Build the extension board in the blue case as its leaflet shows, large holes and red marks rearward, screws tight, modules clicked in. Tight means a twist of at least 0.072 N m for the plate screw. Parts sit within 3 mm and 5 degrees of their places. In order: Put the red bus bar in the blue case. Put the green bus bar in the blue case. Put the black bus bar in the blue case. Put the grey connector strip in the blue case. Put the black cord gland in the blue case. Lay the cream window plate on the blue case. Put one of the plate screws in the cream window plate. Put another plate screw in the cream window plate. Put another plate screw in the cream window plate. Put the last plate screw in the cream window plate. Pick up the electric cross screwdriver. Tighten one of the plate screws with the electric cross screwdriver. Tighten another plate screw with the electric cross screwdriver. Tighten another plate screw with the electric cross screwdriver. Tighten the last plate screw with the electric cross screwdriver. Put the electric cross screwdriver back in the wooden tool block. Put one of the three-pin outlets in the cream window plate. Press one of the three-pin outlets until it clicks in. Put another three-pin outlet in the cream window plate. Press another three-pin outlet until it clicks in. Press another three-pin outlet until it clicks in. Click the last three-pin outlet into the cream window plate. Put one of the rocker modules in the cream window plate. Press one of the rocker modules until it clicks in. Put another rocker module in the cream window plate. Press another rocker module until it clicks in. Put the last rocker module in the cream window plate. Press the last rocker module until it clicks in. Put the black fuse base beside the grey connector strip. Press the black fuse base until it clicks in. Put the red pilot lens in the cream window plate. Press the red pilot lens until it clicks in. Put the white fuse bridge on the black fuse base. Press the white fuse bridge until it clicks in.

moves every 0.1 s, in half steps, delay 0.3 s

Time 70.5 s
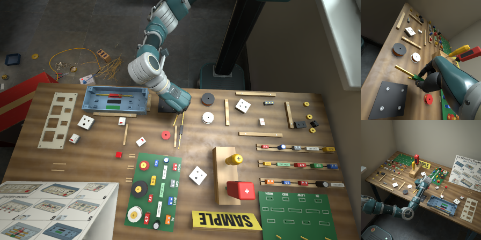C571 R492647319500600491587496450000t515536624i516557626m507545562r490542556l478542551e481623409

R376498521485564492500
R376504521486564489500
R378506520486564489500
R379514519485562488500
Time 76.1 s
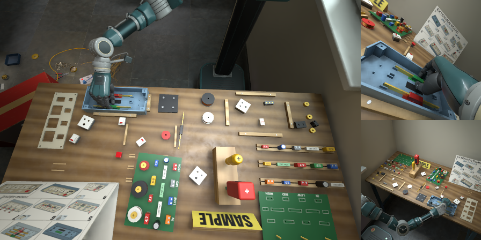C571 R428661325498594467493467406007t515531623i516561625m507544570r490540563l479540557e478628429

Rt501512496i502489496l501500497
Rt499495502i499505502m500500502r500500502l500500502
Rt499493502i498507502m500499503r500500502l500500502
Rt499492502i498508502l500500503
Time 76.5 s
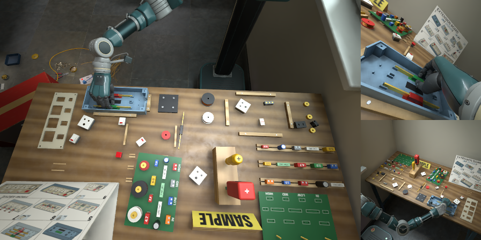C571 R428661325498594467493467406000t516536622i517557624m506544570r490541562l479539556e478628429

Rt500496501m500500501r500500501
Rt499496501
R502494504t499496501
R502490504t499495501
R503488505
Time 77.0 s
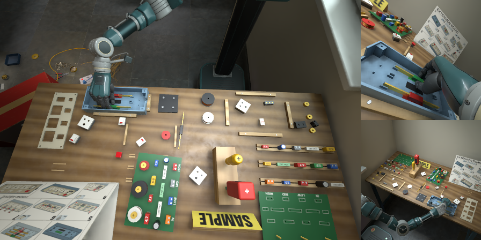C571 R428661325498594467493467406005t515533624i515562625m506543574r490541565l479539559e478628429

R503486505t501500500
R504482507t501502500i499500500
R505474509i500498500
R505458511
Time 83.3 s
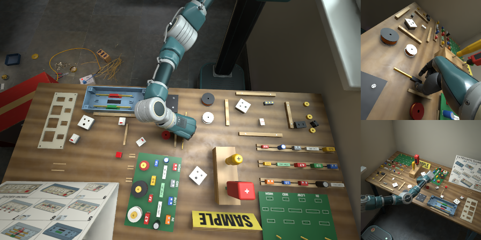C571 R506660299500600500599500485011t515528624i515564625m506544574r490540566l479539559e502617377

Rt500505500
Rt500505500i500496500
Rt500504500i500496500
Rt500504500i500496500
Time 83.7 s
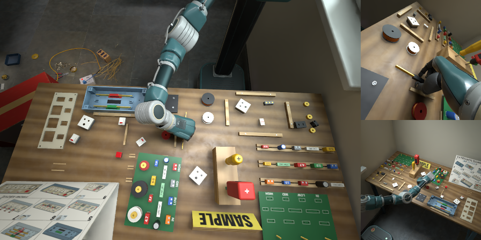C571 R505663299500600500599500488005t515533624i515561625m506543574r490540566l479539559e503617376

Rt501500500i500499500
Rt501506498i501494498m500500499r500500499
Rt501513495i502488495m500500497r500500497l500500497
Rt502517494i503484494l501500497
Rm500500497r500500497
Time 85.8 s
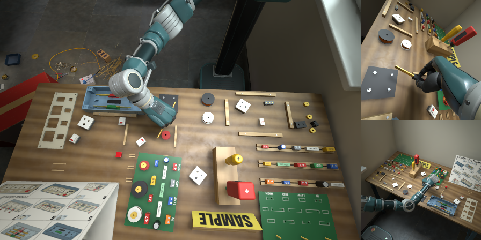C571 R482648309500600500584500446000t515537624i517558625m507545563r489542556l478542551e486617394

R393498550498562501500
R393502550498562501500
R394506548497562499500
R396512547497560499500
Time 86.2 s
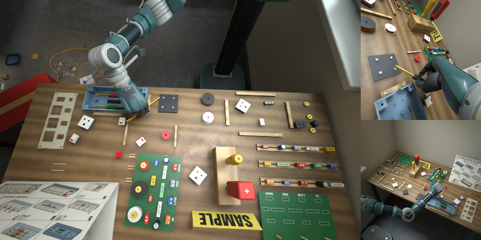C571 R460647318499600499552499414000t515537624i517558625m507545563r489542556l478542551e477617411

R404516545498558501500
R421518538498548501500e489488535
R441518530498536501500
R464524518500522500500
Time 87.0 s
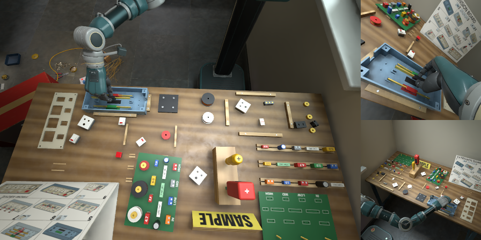C571 R429655331499600497492497400000t515537624i517558625m507545563r489542556l478542551e472614426

hold
hold
hold
hold
R504496503
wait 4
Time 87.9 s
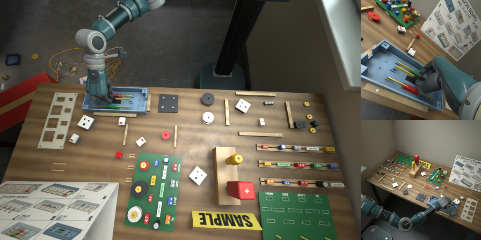C571 R428656332498600497492497400000t515537624i517558625m507545563r489542556l478542551e472614426

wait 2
R501506506497502504500
R499516507496502506500
R499518507496502506500t503515495i502484494r500501500
R503512501
R504506500499500503500
R504504503
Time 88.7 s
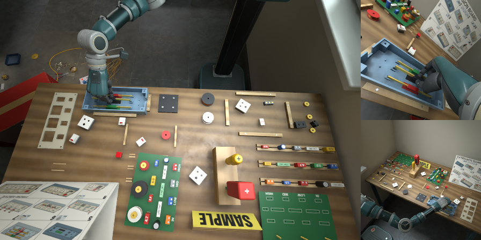C571 R428658332496600496491495400000t515537624i517558625m507545563r489542556l478542551e472616429

R506502504
R508498503
R508498503
R504500503499500498500
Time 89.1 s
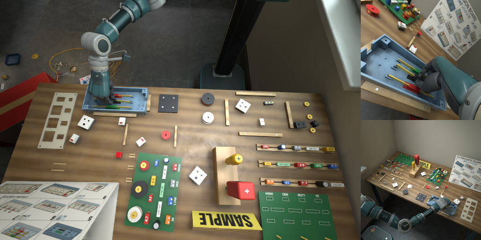C571 R428660332494600495491495401000t516536624i516558625m507545563r490543556l478542551e473616429

R502502504500500496500
R502504504500500496500
R501506502500500496500
R501506502500500496500
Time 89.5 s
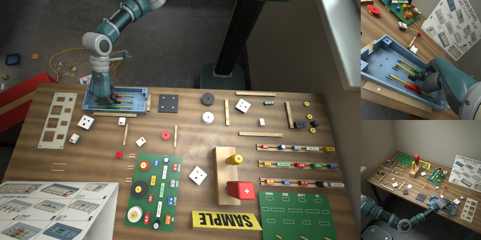C571 R429660332495600495491494401000t516536624i516558625m507545563r490543556l478542551e473616429

hold
hold
R502498504
R502488504
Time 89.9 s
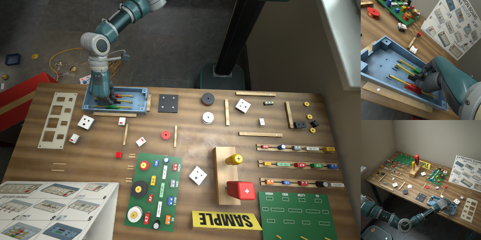C571 R428660332498600495491495401000t516536624i516557625m507545563r490543556l478542551e473617428

R502480504
R504472503500500500500t501516495
R504480503
hold
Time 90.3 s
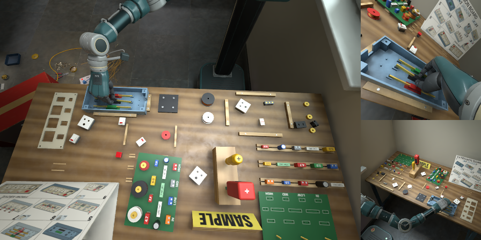C571 R428659332499600495491495401000t516536624i516558625m507545563r490543556l478542551e473616428

hold
hold
hold
hold
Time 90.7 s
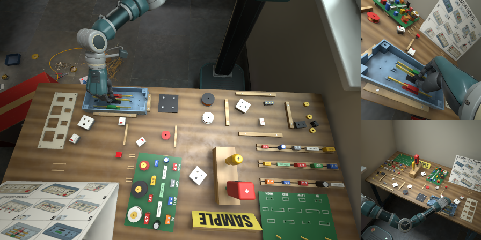C571 R428657332499600495491495401000t516536624i516558625m507545563r490543556l478542551e472615428

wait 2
R502502504503494501500
R500508504505488504500
R501512502503490505500
R504510498
R504506500501498502500
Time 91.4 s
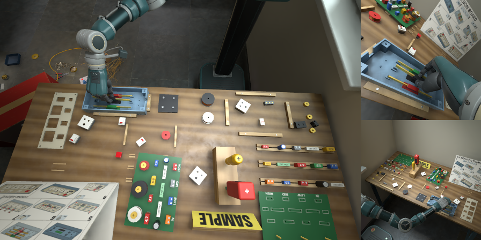C571 R428658332497600497496497400000t516536624i516558625m507545563r490543556l478542551e473615426

R504504503501500502500
R506502504
R511500503
hold
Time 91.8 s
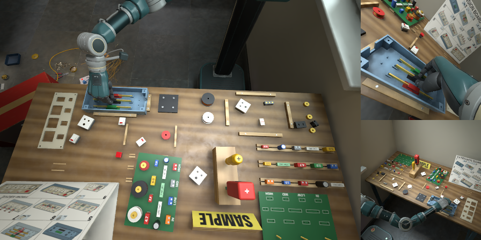C571 R428660332496600498497498400000t516536624i516558625m507545563r490543556l478542551e473616426

R504498503499500498500
R501500502500500496500
R502502504500500496500
R502504504500500496500
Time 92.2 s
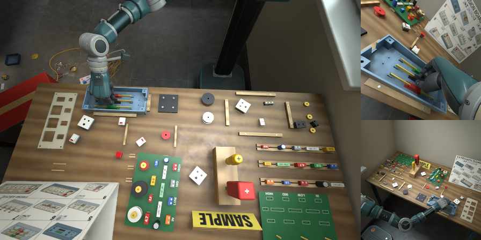C571 R429660332497600497497497400000t515536624i516558625m507545563r490543556l478542551e473616426

R502502504500500496500
R501500502498500496500
hold
hold
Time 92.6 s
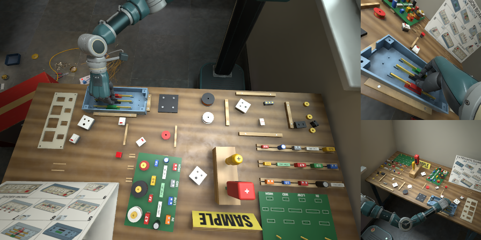C571 R429661332500600498497498400000t515536624i516558625m507545563r490543556l478542551e474617425

hold
R504498503t500508497i501492497
Rt499500500i500499500
Rt500499500i500501500
Rt500499500i500502500
Rt501498500i500502500
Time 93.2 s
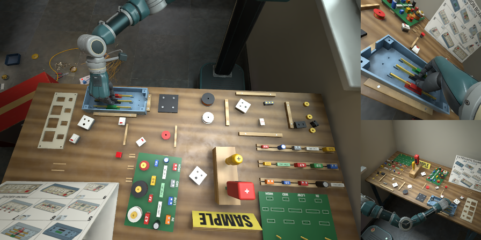C571 R429661332501600497497497400001t515536624i516558625m507545563r490543556l478542551e474617424

Rt501497500i500502500
Rt500496500i499503500
Rt500496500
Rt500496500i500501500
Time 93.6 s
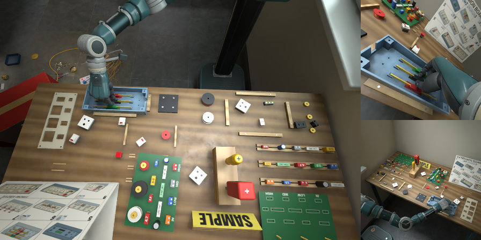C571 R429661332501600497497497400004t516534624i516561626m507545563r490543556l478542551e474617424

hold
Rt500495501i500502500
hold
Rt500495501
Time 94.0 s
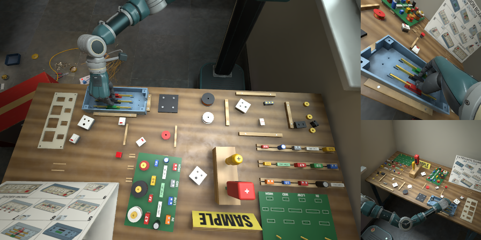C571 R429661332501600497497497400005t516533623i516561625m507545563r490543556l478542551e474617424

Rt500495501
Rt500494501i499503500
R502496504
R502492504i499503501
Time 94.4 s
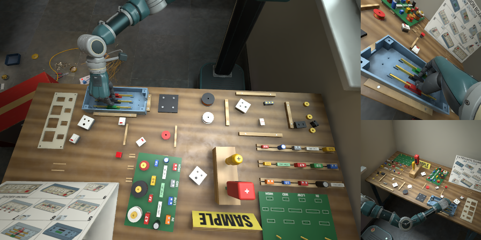C571 R429661332501600497497497400005t516533624i516561625m507545563r490543556l478542551e474617424

R502490504i499503501
R504490503
R504486503t499496501
R503482505
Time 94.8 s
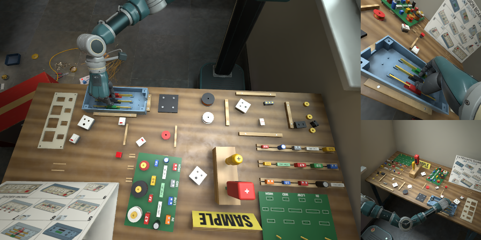C571 R428660332501600497497497400009t516531624i515564625m507545563r490543556l478542551e474617424

R503470505t500498501i500498500
R504456503t500501500m500500501
R516452501t500503500m500500502r500499502l500499501
R535464502m500499507r500498506l501498505
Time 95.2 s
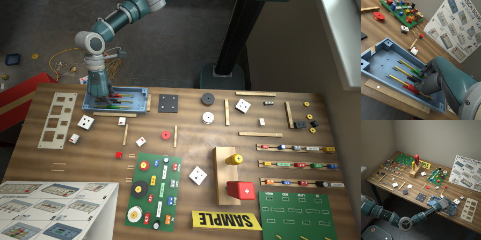C571 R428657332500600497497497400012t515527625i515564625m507545563r490543556l478542551e473615425

R560476503t500499500i500503500m500499505r500498504l501498504e491486536
R587482503500498500500m499499507r500499507l501498506
R608484501m499500505r500499505
R622484500m500500505r500499505l500499504
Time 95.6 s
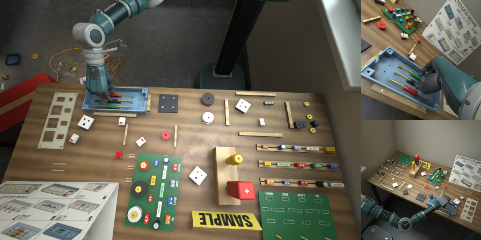C571 R437649332500600497497497400010t515529625i515564625m507544568r490541560l478540555e471612430

R626484500500498500500m500500502r500500502
R628486500m500500502
R628488500
R628490500502498499500
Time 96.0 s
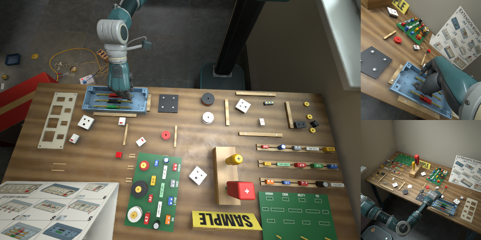C571 R462647332500600498499498400012t515528625i515566626m506543573r490540566l478539559e470609438

R628494500
R627496498
R628498500499498498500
R630498499
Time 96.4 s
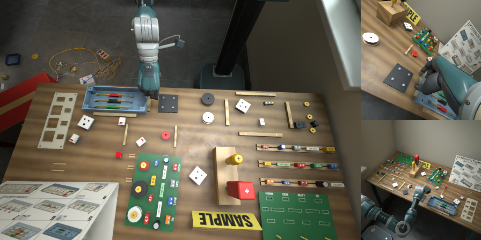C571 R485645332499600498499498400012t515528625i515566626m506543574r490540566l478539559e470609437

R630498499502498499500
R630498499502498499500
R630500499
R629500501500498500500
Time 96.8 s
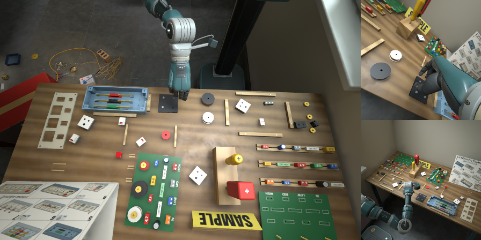C571 R515645331500600499500499400012t515528625i515566626m506543574r490540566l478539559e474618427

R629500501502498499500
R629502501502496499500
R628506500
R628510500
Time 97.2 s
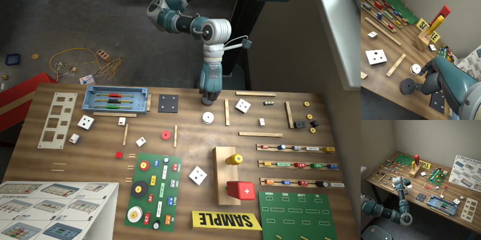C571 R538645331500600499501499400012t515528625i515566626m506543574r490540566l478539559e485631410

R629512501
R627516502500498500500
R626520500
R623522500502498499500
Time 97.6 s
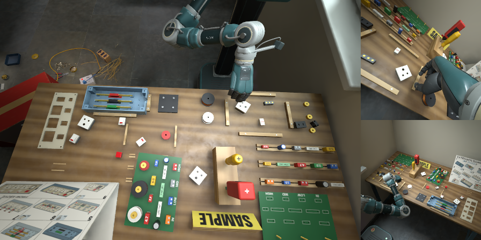C571 R565647331500600499503499400012t515528625i515566626m506543574r490540566l478539559e503639393

R611520501
R591518503500498500500
R564520503
R537528501
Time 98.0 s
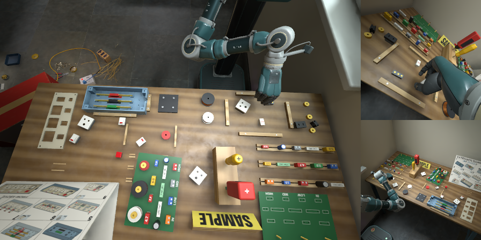C571 R590652330500600500504500400012t515528625i515566626m506543574r490540566l478539559e523644383

R516526501
R505514502
hold
hold
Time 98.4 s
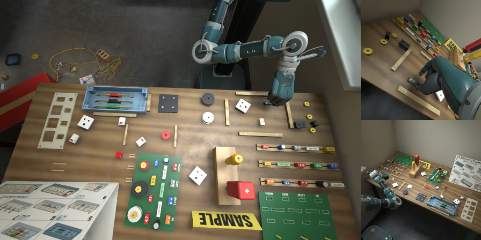C571 R599657330500600500504500400012t515528625i515566626m506543574r490540566l478539559e529647382

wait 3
R501502502
hold
hold
R503498501
hold
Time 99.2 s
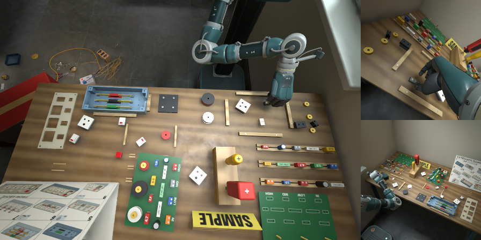C571 R599657330500600500504500400012t515528625i515566626m506543574r490540566l478539559e529647383

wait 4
R500510504
R497522508
R499530507
R500528504
R501518502
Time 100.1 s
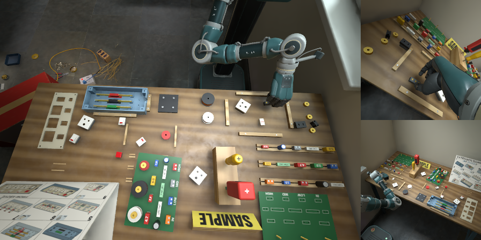C571 R598659330500600500504500400012t515528625i515566626m506543574r490540566l478539559e528648384

hold
hold
Rt500504500i500497500
Rt500506500i500495500
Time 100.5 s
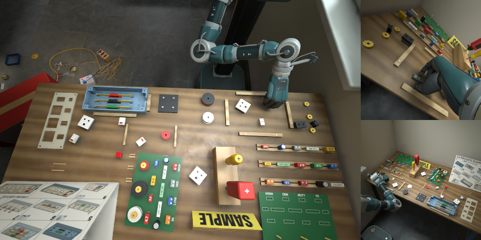C571 R598663331500600500504500400012t515528625i515566626m506543574r490540566l478539559e528649386

Rt500507500i500495500
Rt500506500i500494500
Rt500506500i501494500
Rt500502499i500498499
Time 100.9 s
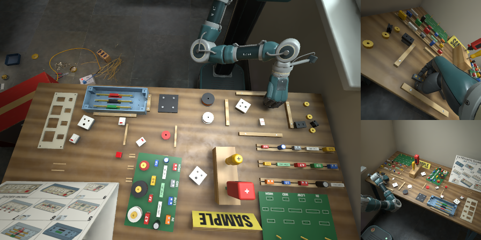C571 R598663331500600500504500400005t515533625i515562626m506543574r490540566l478539559e528649386

Rt500508497i501492497m500500499r500500499
Rt501514495i502486495m500500497r500500497l501501498
Rt502519493i503483494l501501497
Rt502518494m500500497r500500497
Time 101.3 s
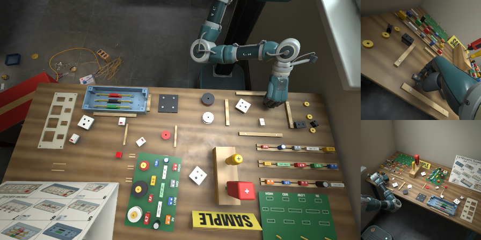C571 R598663331500600500504500400002t515535625i516560626m506543574r490540566l478539559e528649386

Rm500500497r500500497l501501498
Ri503483494m500500497l501501498
Rm500500497r500500497l500501498
R503496501
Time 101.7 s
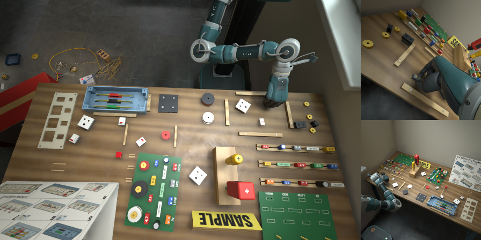C571 R598663331500600500504500400001t515536624i516559625m506544571r490540562l479540556e528649386

R501482502m500500497r500501497l500500498
R496466500498502501500
R479458498493506504500m500500497r500501498l500501498
R457458495487510505500e470482495
